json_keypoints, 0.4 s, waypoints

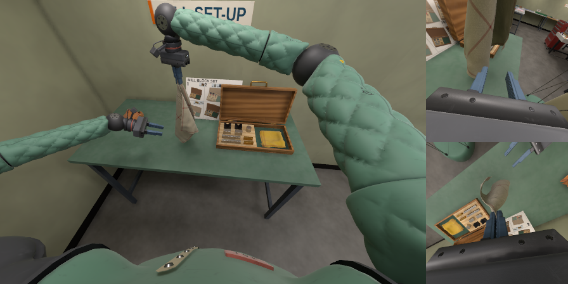R 770 197 1297, 0 -1 -100, 35 94 0, 2. L 689 320 1064, 15 -92 -35, -99 -16 0, 40. Base. Head 3 47. Camera 145 12 1585, 67 3 -74, 5 -100 0
{"right": {"points": [770.2, 198.0, 1416.9, 766.5, 187.1, 1296.9, 774.2, 207.7, 1296.8]}, "left": {"points": [670.2, 430.8, 1105.7, 658.9, 315.0, 1063.6, 718.5, 324.9, 1063.7]}, "base": [0.0, 0.0, 0.000], "head": [0.054, 0.821]}

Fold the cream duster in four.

{"right": {"points": [769.6, 196.6, 1417.0, 766.2, 187.3, 1297.0, 773.3, 206.0, 1297.0]}, "left": {"points": [664.8, 418.4, 1100.3, 657.6, 299.8, 1065.6, 716.8, 311.6, 1065.6]}, "base": [0.0, 0.1, 0.000], "head": [0.057, 0.818]}
